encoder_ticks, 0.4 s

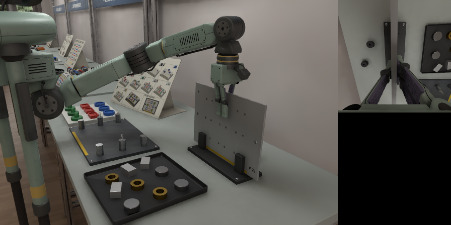R joints 26 113 86 57 72 105 19, 562 -522 1036, -1 -1 -100, -96 27 0, 6. Torso joints 614. Base. Camera -142 -1000 1305, 66 68 -31, 72 -70 0
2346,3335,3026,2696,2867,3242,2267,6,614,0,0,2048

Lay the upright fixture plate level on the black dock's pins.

2410,3394,3024,2553,2866,3320,2330,0,614,0,0,2048
